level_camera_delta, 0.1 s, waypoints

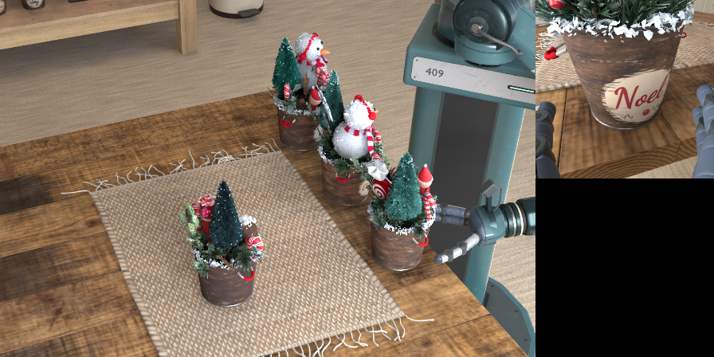R 297 981 1190, -98 12 -15, -15 0 99, 106, tips 0 -64 122, 10 63 123, -10 63 123. Camera 1021, 1 59 81, 100 -2 0

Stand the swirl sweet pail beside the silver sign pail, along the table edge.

R538493506500500500500t500500501i500500500m500500500
